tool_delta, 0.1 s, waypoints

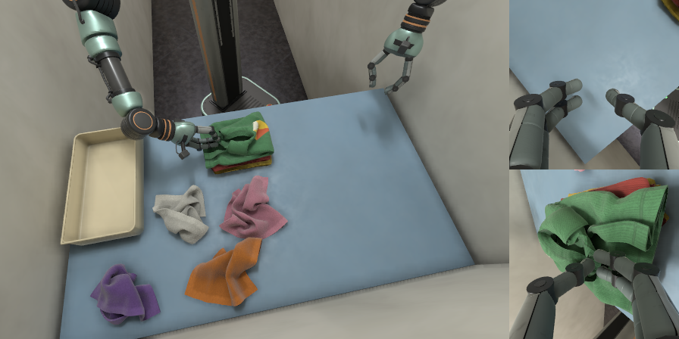R -129 675 400, 73 65 19, -63 76 -17, 0, tips 0 -8 143, 12 8 145, -12 10 145. L 376 552 515, -17 90 -41, -84 8 53, 29, tips 0 23 145, 12 -22 147, -12 -22 147. Base. Camera 760, 0 92 40, 100 0 0

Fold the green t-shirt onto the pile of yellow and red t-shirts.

R500501495491500500527t500485502i500514502m500512502 L500499500499500500499t500501500i500500500m500500500 B500500501
